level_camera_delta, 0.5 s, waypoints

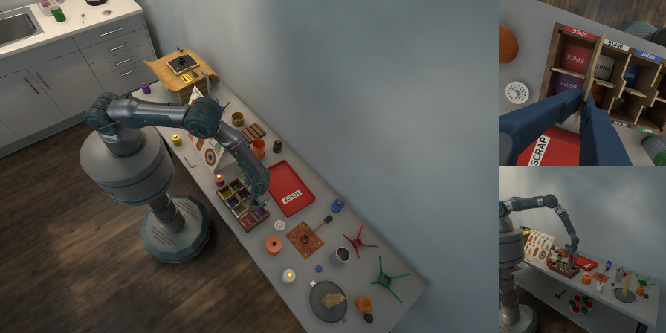R 47 1189 510, -8 100 -6, -61 -1 79, 3. Base. Camera 2090, 2 85 53, 100 -2 0

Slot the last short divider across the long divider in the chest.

R497534498506500491497 B500500500
